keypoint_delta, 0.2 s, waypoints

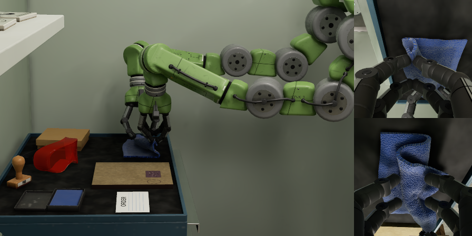R -102 479 1729, 6 94 -35, 98 1 18, 31, tips 18 -24 147, 18 23 146, -18 24 146, -18 -24 146. L -57 451 1627, -2 94 35, -100 0 -5, 1, tips 18 7 147, 18 -10 148, -18 -5 147, -18 5 147. Camera 518, 1 24 97, 100 -2 0

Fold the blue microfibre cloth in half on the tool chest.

R498500500504500500495500499t500500500i500500500m500500500r500500500 L500500500504500500495500500t500473484i500540474m500536474r500464474
